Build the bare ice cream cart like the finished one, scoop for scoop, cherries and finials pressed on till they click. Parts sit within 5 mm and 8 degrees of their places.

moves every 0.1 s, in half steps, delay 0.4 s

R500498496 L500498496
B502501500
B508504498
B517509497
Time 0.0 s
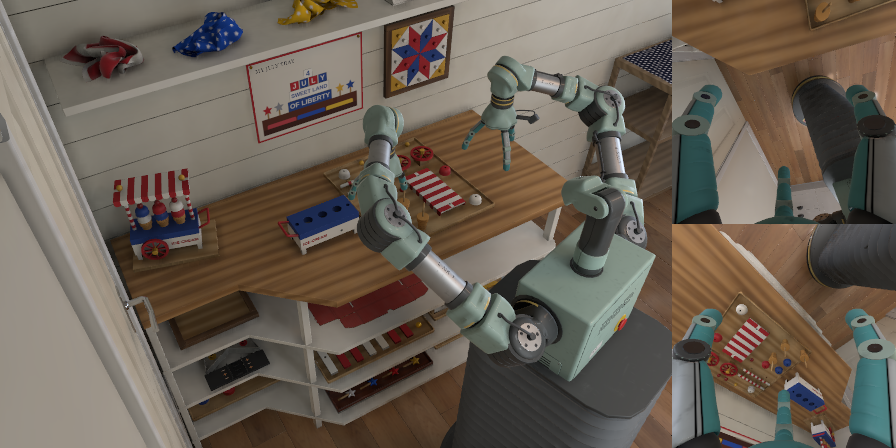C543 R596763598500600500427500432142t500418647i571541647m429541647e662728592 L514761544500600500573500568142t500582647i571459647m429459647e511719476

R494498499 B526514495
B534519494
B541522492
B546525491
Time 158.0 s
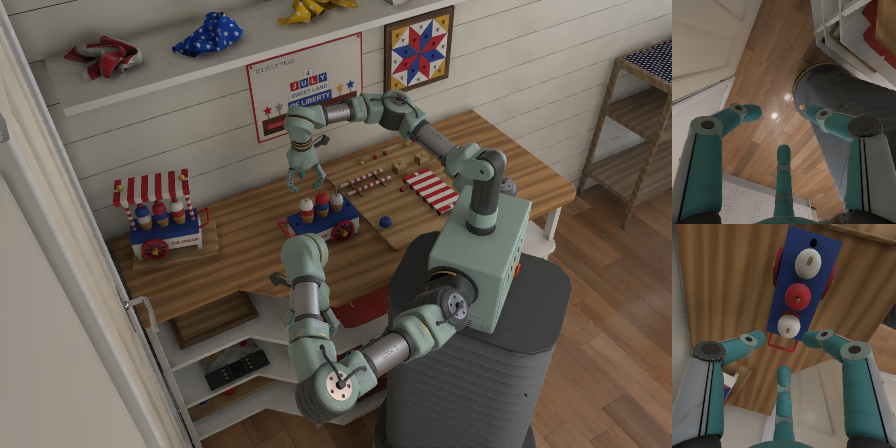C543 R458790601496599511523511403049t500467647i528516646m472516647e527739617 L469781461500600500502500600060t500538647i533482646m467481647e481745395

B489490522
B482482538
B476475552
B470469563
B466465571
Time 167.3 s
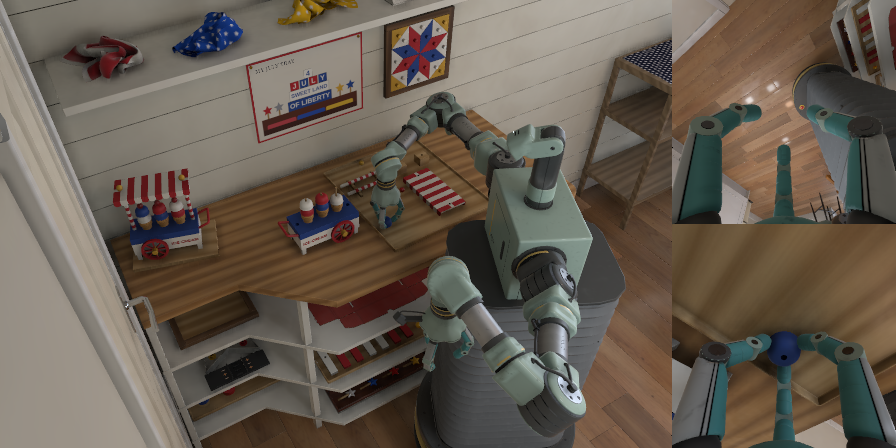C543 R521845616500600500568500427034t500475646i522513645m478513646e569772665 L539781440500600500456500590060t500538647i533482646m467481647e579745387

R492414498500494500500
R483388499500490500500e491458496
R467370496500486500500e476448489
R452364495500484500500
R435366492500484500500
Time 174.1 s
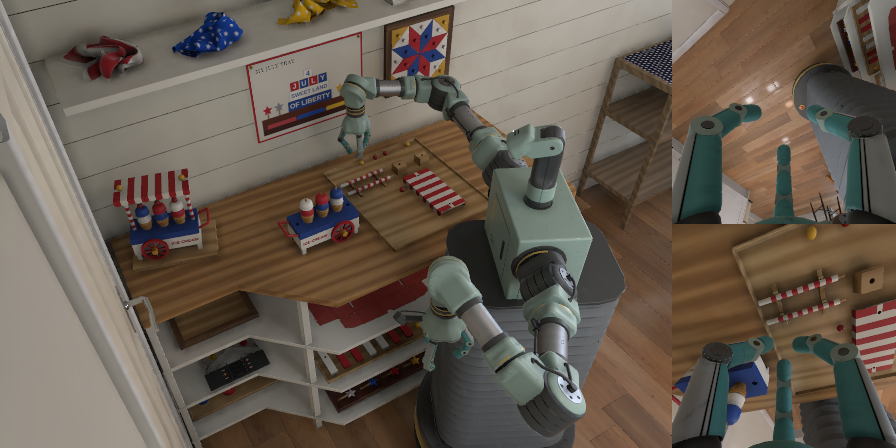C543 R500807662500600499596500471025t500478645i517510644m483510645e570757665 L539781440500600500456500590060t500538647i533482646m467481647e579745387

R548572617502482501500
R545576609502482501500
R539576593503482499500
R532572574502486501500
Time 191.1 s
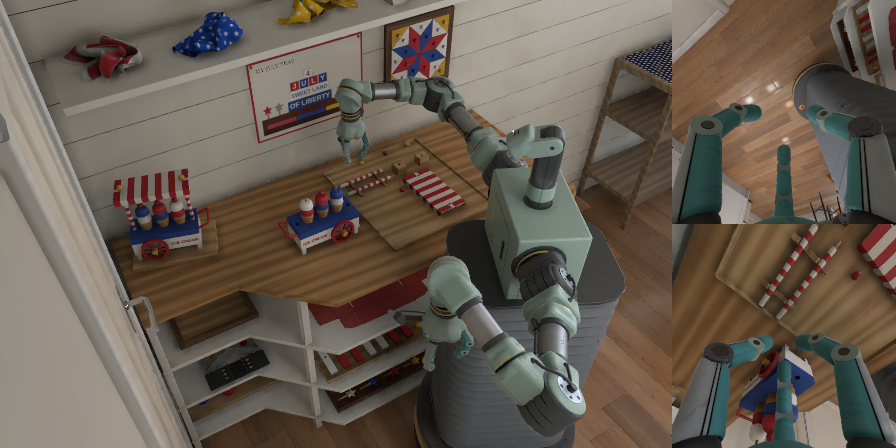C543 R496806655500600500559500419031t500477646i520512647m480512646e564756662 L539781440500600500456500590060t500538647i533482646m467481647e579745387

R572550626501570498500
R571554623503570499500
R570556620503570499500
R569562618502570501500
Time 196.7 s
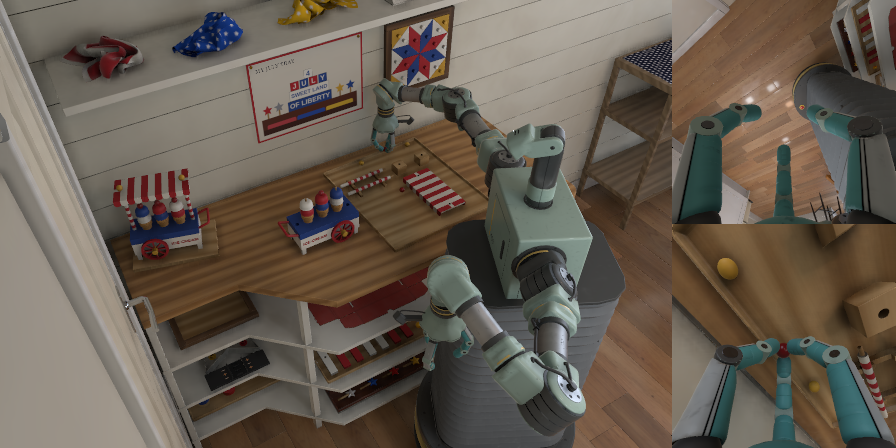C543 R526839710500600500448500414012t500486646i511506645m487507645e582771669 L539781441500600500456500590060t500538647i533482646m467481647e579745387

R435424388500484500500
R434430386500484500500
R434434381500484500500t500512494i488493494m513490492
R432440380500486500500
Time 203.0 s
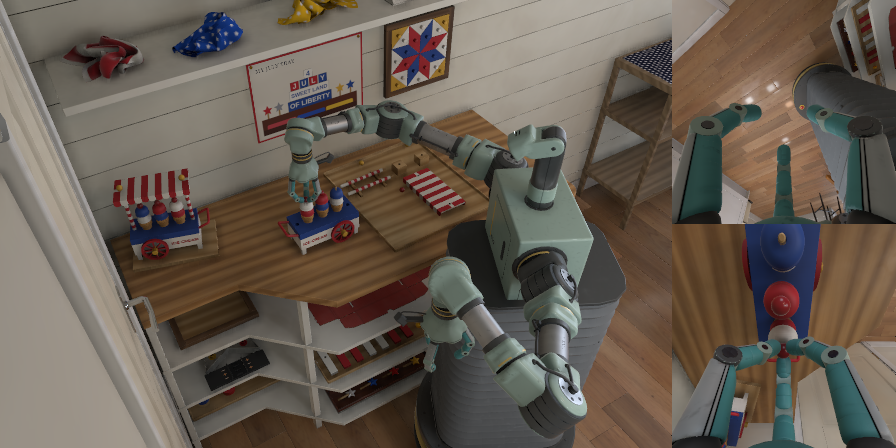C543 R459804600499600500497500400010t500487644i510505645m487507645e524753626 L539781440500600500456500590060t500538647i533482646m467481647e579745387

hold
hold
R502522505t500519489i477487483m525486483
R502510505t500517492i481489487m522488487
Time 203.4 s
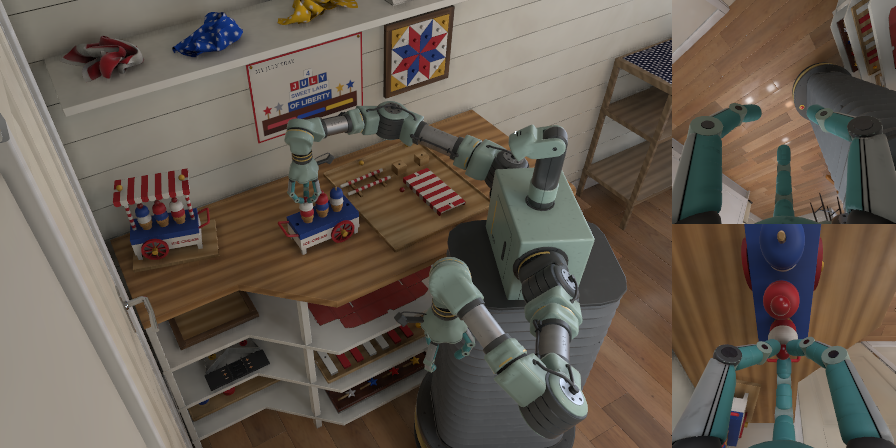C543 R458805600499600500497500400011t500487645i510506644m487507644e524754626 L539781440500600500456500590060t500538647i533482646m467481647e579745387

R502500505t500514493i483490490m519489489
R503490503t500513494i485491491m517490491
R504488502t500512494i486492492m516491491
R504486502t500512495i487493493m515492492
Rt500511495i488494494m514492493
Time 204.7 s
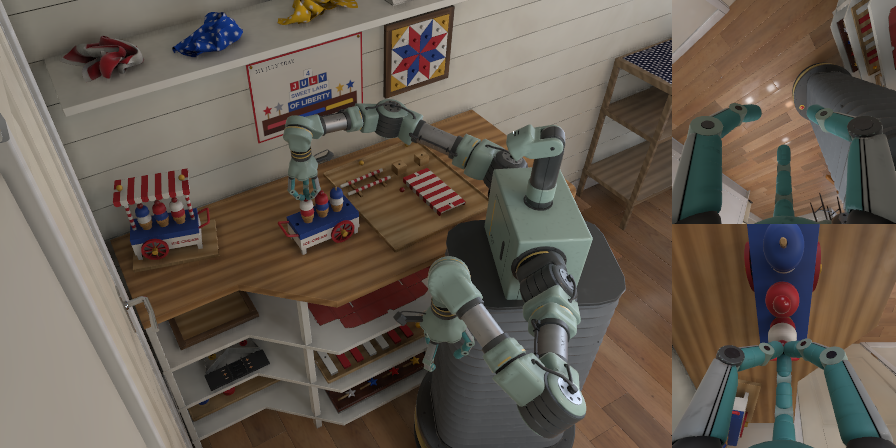C543 R458802600500600500497500400004t500490643i507504643m490506644e524752625 L539781440500600500456500590060t500538647i533482646m467481647e579745387

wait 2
R502496501t500501500i498499499m503498499
R502488501
R502482501
R504476502i499499500m501499500
R504478502t500498501i503501501m498501501
R504480502t500492501i508505502m492505502
Rt500489502i512507502m490506502
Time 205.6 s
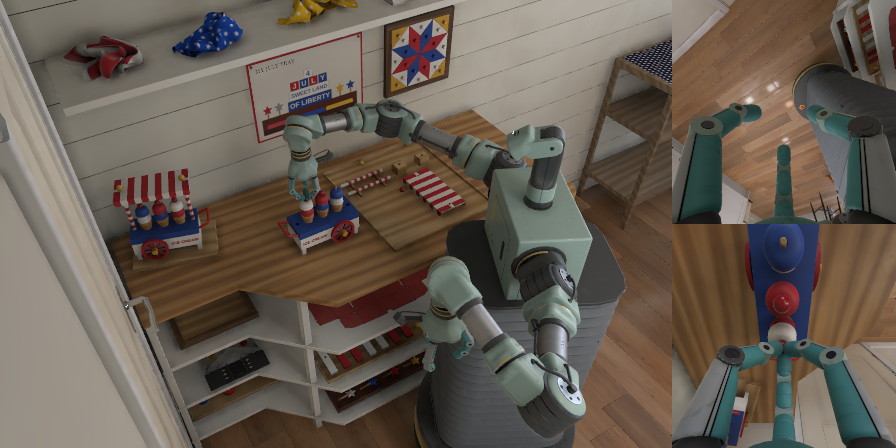C543 R458802600501600500497500400003t500490644i507504644m491505644e524751625 L539781440500600500456500590060t500538647i533482646m467481647e579745387

Rt500491501i510506502
Rt500495501m495503501
Ri503502501
Rt500499500
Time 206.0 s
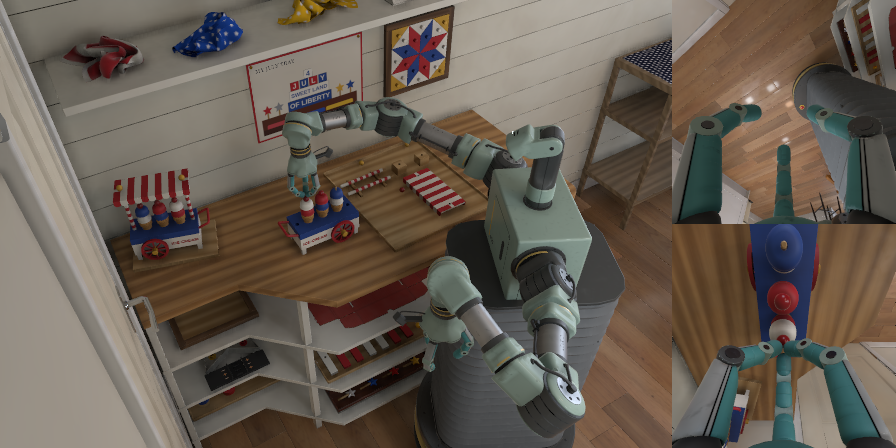C543 R458799601501600500497500400007t500487645i509505644m490506645e524749624 L539781440500600500456500590060t500538647i533482646m467481647e579745387

Rt500499500
hold
hold
hold
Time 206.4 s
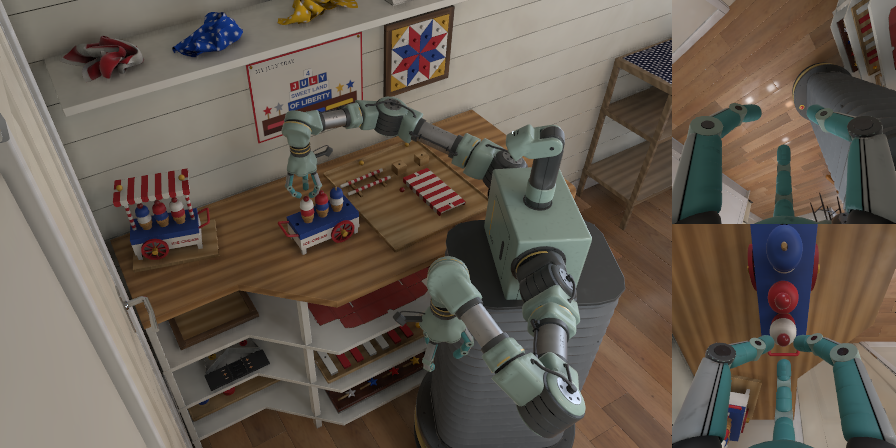C543 R458798601501600500497500400028t500478646i519511646m481511646e524749624 L539781440500600500456500590060t500538647i533482646m467481647e579745387

hold
hold
R504504502
R505512504499500502500
R505522504
R503528503
R504528502
R502524501
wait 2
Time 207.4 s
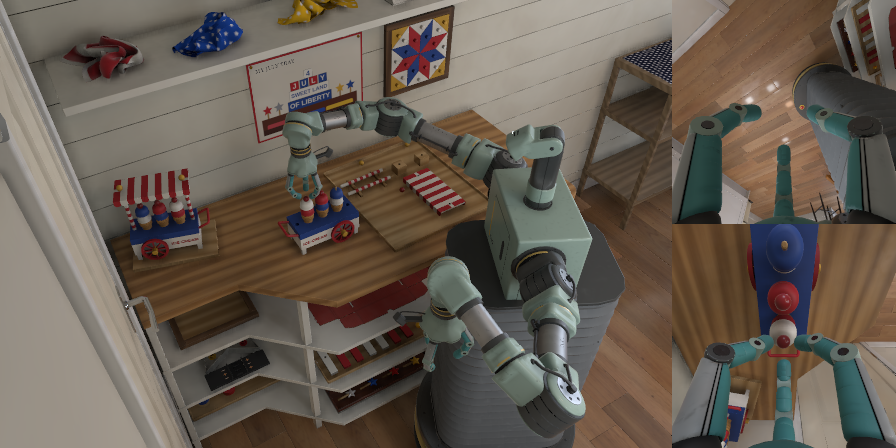C543 R458800601500600500497500400028t500478646i519511646m481511646e524750625 L539781440500600500456500590060t500538647i533482646m467481647e579745387

hold
Rt500504500i497498500m503498500
Rt500511500i490495500m509495500
Rt500503499i495497498m504498498
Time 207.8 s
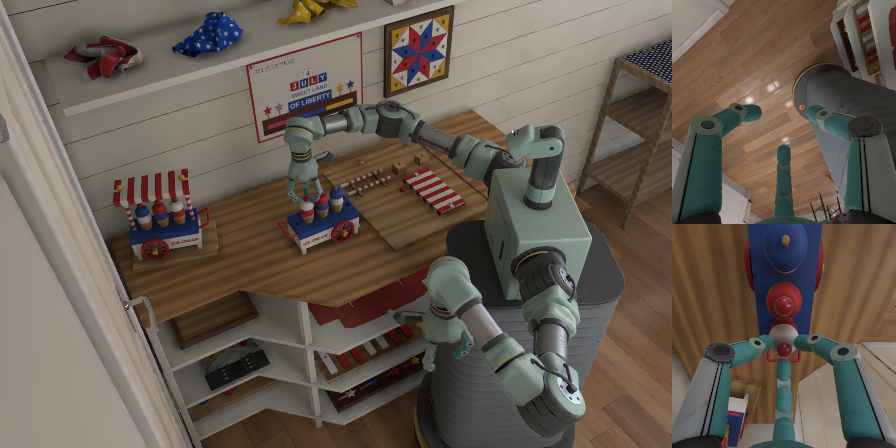C543 R458804601500600500497500400028t500478646i519511646m481511646e524753626 L539781440500600500456500590060t500538647i533482646m467481647e579745387

Rt500502500i498499500m502499500
Rt500503499i497498499m503498499
R504498500t500509497i490495496m509495496
Rt500513495i484491492m515491492
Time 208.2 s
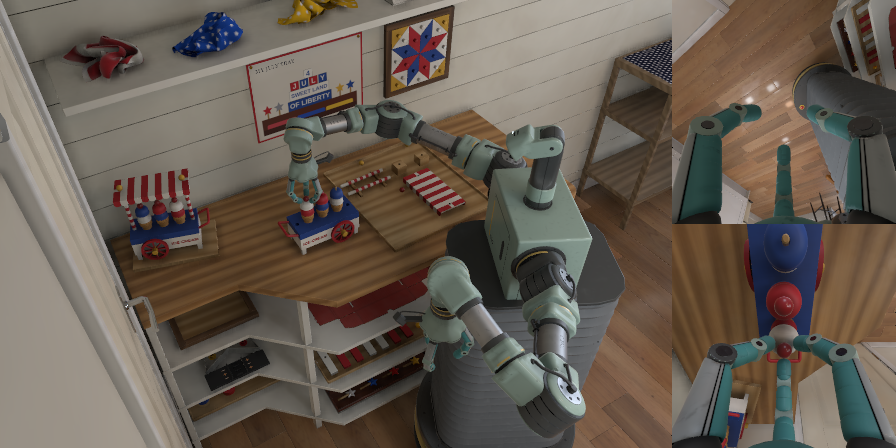C543 R458804601500600500497500400021t500482647i516509647m484509647e524753626 L539781440500600500456500590060t500538647i533482646m467481647e579745387

Rt500513494i484490491m516491491
Ri485491491m516491491
hold
hold
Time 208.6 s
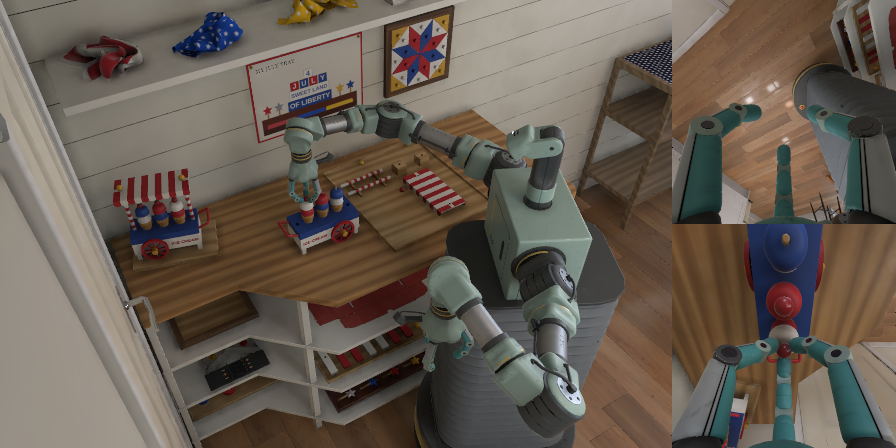C543 R458804601500600500497500400015t500485646i513508646m487508646e524753626 L539781440500600500456500590060t500538647i533482646m467481647e579745387

R502502501t500518490i478487485m522487485
R502504501t500521487i474485480m526484480
R502510501t500522487m527484480
R502516501
R504520502
R504526502
R503530503
R501534503
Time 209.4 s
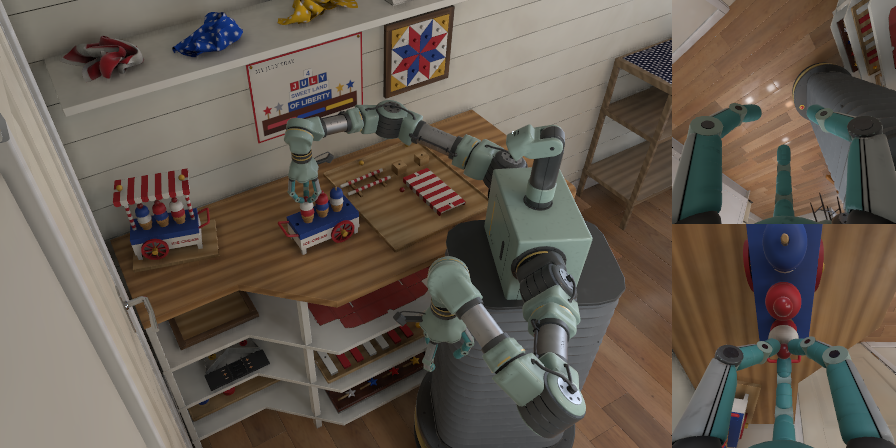C543 R458804601500600500497500400012t500486646i511507645m488507646e524753626 L539781440500600500456500590060t500538647i533482646m467481647e579745387

hold
hold
hold
hold
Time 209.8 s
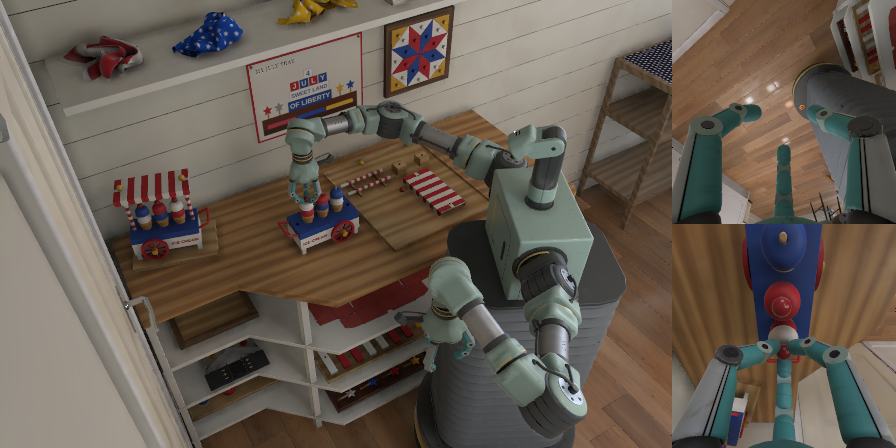C543 R459805600499600500497500400012t500486646i511507645m487507645e524754626 L539781440500600500456500590060t500538647i533482646m467481647e579745387

hold
R503520503t500521488i477487484m525486483
R503508503t500518490i480489487m521488486
R503498503t500516492i482490490m519489489
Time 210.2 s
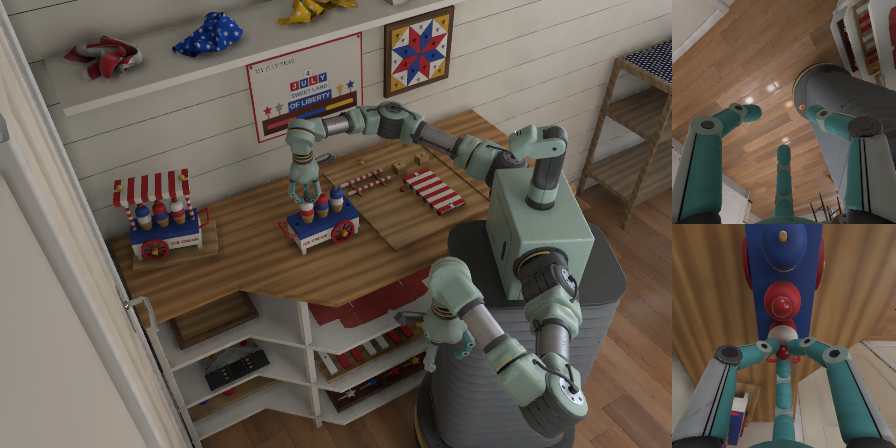C543 R458805600498600500497500400012t500485646i511506644m487507645e524754626 L539781440500600500456500590060t500538647i533482646m467481647e579745387

R503488503t500514493i484491491m517491490
R503484503t500511495i488493494m514493493
R505484503t500510495m513493493
hold
hold
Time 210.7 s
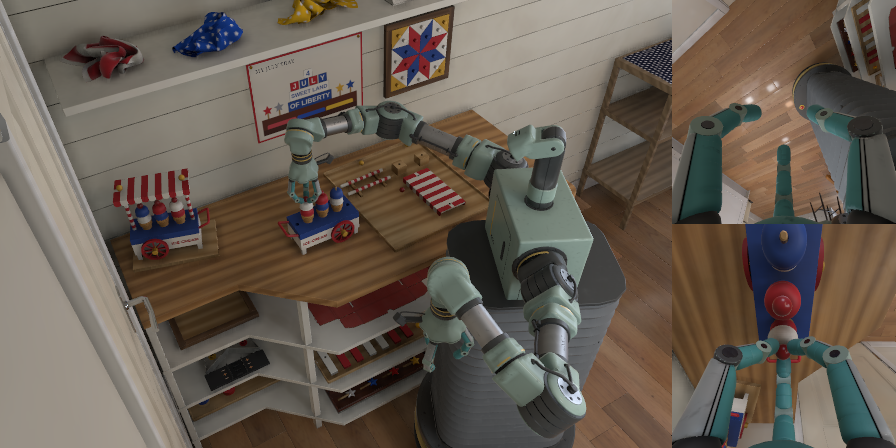C543 R458805601499600500497500400012t500485646i511506645m487507645e524754626 L539782440500600500456500590060t500538647i533482646m467481647e579745387

hold
R502494501
hold
R502496501
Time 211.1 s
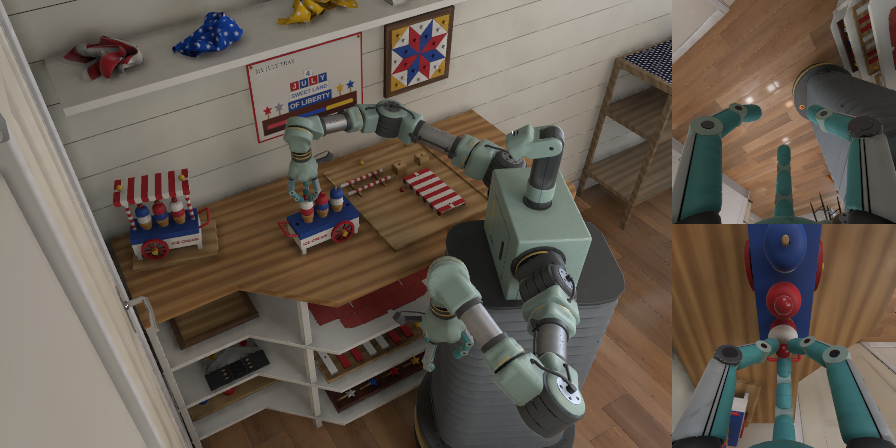C543 R458803601500600500497500400013t500485646i512506646m487507646e524752626 L539781440500600500456500590060t500538647i533482646m467481647e579745387

hold
hold
hold
hold
hold
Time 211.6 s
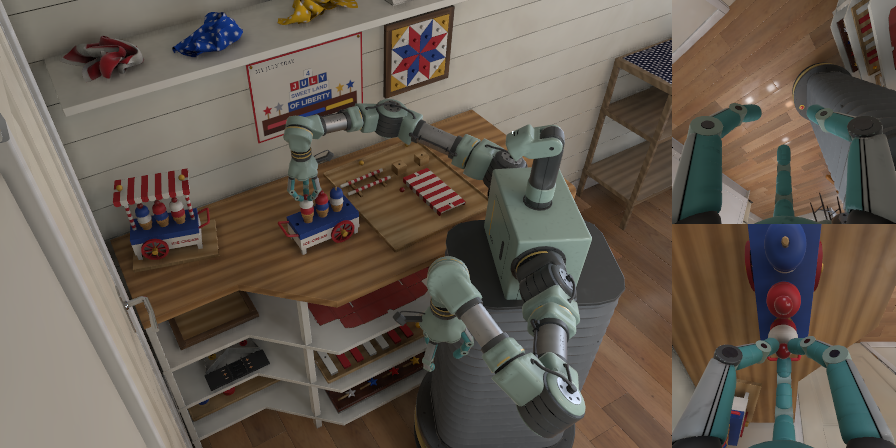C543 R458803601500600500497500400013t500485646i512506646m487507646e524752626 L539781440500600500456500590060t500538647i533482646m467481647e579745387

R502504501
R504512502t500508496i490495494m509494495
Rt500503499i496498499m503498499
R504508502t500499500i501500500m499500500
Rt500498500i502501500m499501500
Rt500497500i503502500m498502500
Rt500496500i504502500m497502500
Rt500496500i505503500m495503500
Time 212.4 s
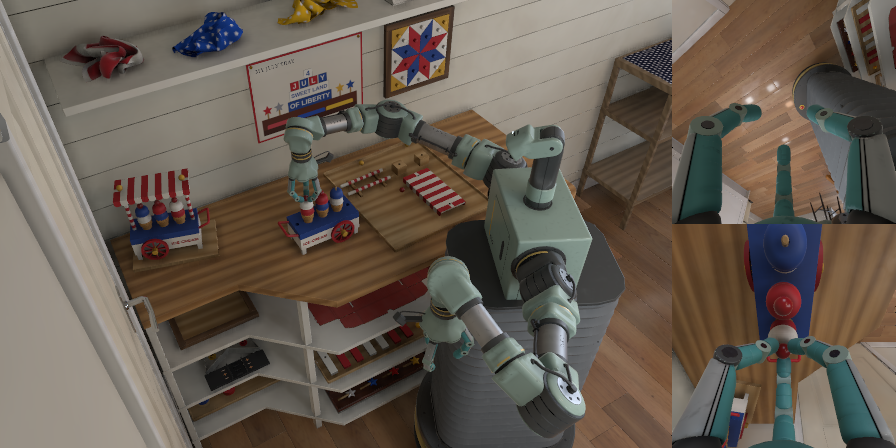C543 R458804601500600500497500400014t500484646i512506646m487507646e524753626 L539781440500600500456500590060t500538647i533482646m467481647e579745387

Rt500497500m497502501
Ri503502501
Rm499501500
hold
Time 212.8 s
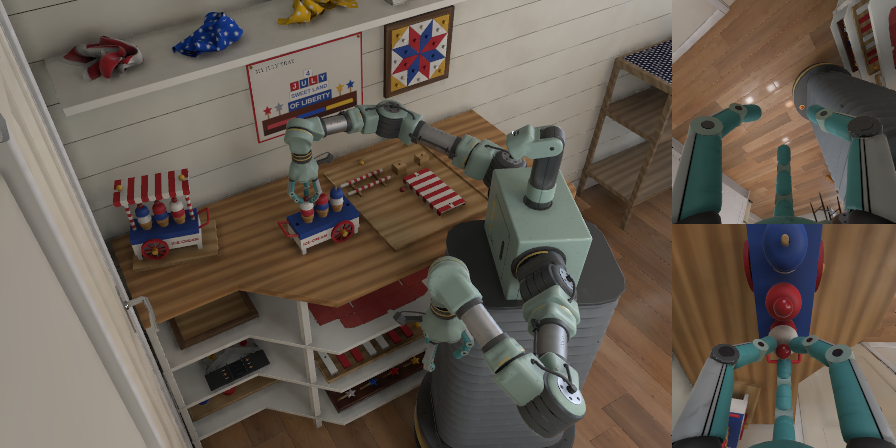C543 R458805601500600500497500400020t500481647i515508646m484509646e524753626 L539781440500600500456500590060t500538647i533482646m467481647e579745387

hold
R502476501 Lt500491500i493503500m507504500
R504456500 Lt500488500i490505500m510506500
R511434501500494500500 Lt500487500i490505500m510506500
R525426503500486500500 Lt500494500i495503500m505503500
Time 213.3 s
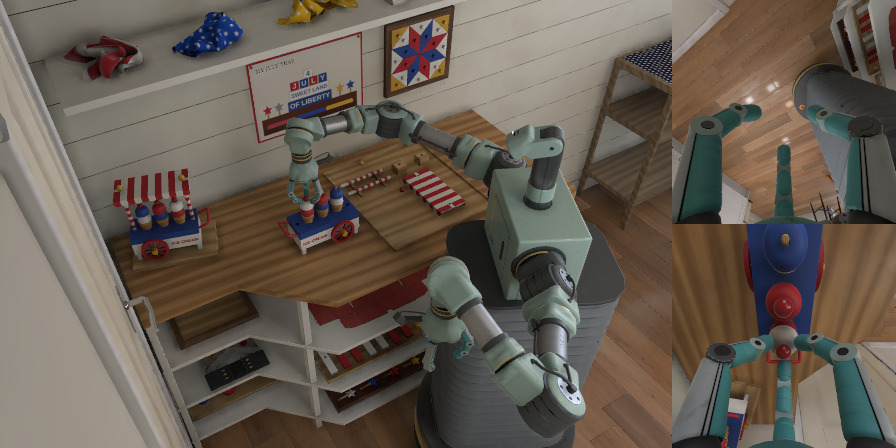C543 R458805601500600500497500400028t500478647i519511647m481511646e524753626 L539781440500600500456500590060t500538647i533482646m467481647e579745387

R557426506500474500500 Lt500497500i496502500m504503500
R589432508500464500500m500499500 Lt500497499i498502499m503502499
R618442512498456499500 Lt500490496i490506496m511506495
R635454514498452499500 Lt500497499i498501499m503502499
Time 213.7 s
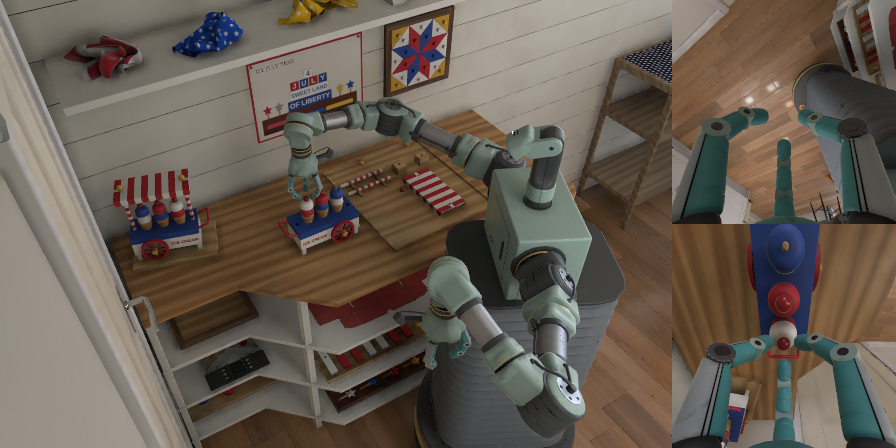C543 R459799601500600500498500400028t500478647i519511647m481512646e525750626 L539781440500600500456500590038t500525647i524486646m476486647e579745387

R645464516498450499500 Lt500494498i492504497m508505497
R647472515500450500500 Lt500505502i503498502m496497502
R647476515501450498500 Lt500505502m496497502
R648480513501450498500
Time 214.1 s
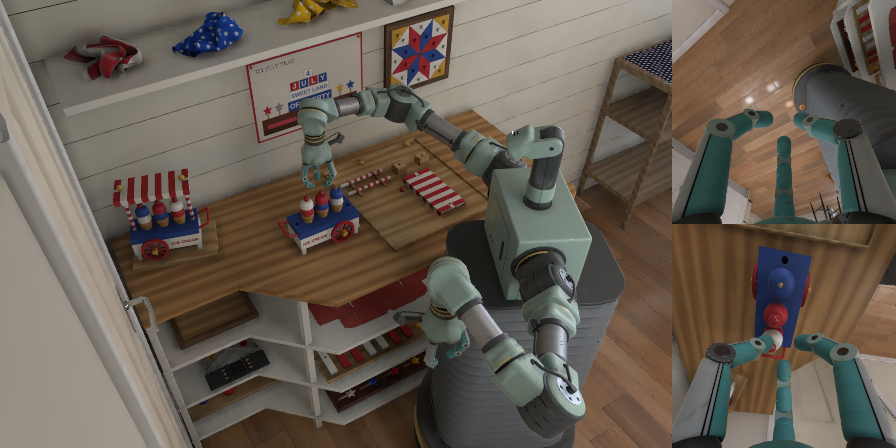C543 R471789602499600500517500401028t500478647i519511647m481511646e532744633 L539781440500600500456500590023t500519645i518490644m483490644e579745387

R648484513501450498500
R648486513499450497500
R645488514499452497500 Li501500501
R643490515499452497500
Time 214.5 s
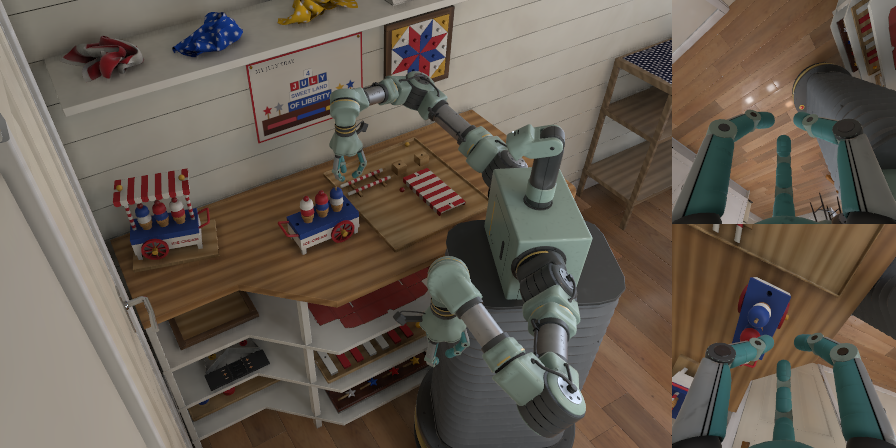C543 R493784604499600500542500409028t500478647i519511647m481511646e545742646 L539781440500600500456500590028t500522646i519489646m482489646e579745387

R628492513500458500500
R612492510500462500500
R585494506500472500500
R562496504501478498500
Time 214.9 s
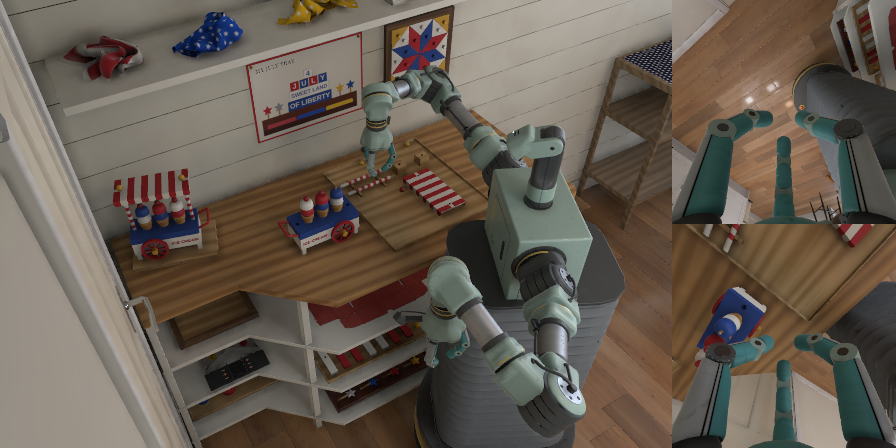C543 R515782606500600500564500423028t500478647i519511647m481511646e558743656 L539781440500600500456500590031t500523647i520488646m480488646e579745387

R538496504
hold
hold
R504498500
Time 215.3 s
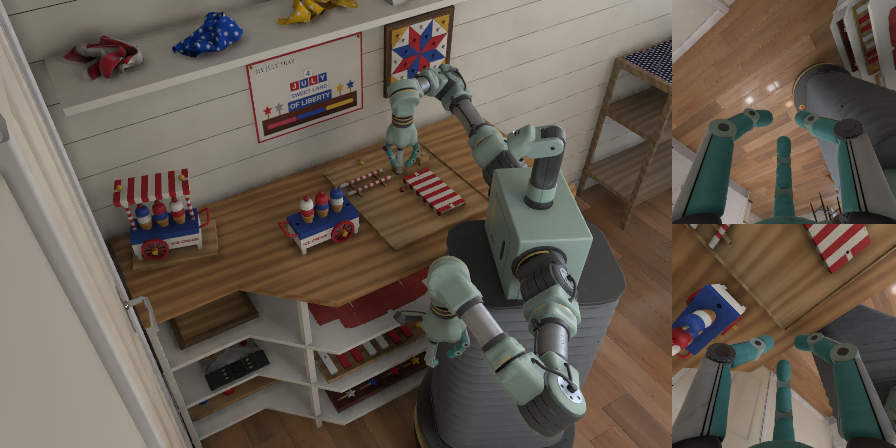C543 R532782608499600500578500437028t500478647i519511647m481511646e569746662 L539781440500600500456500590031t500523647i521488647m480488646e579745387

hold
hold
hold
hold
R501498498
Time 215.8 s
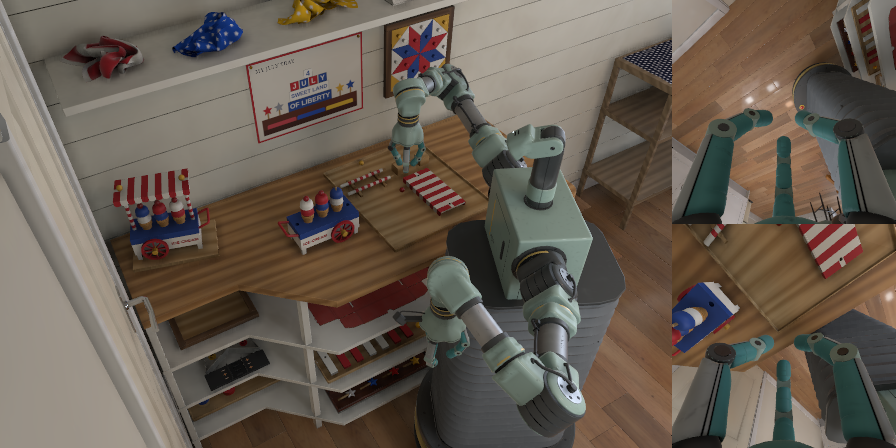C543 R535781608500600500580500440028t500478647i519511647m481511646e571746663 L539781440500600500456500590031t500523647i521488647m480488646e579745387

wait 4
B500500498
B500500493
B500500484
B500500475
B500500467
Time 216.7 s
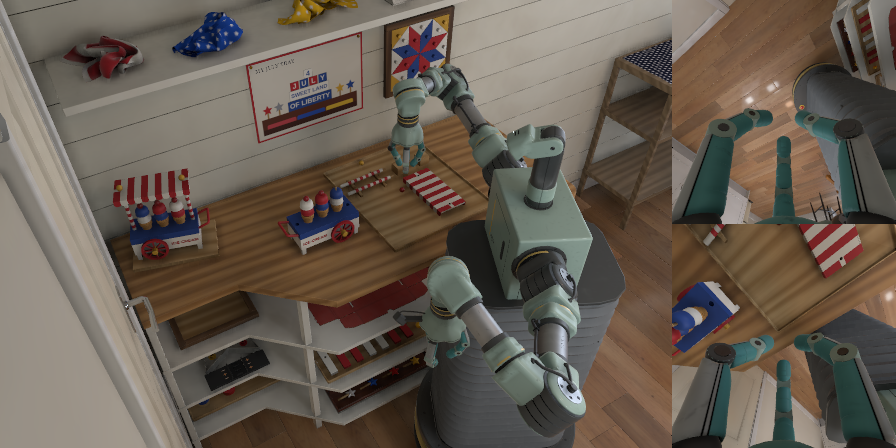C543 R535781608500600500580500440028t500478647i519511647m481511646e571746663 L539781440500600500456500590031t500523647i521488647m480488646e579745387

B500499459
B500499451
B499499444
B499500437
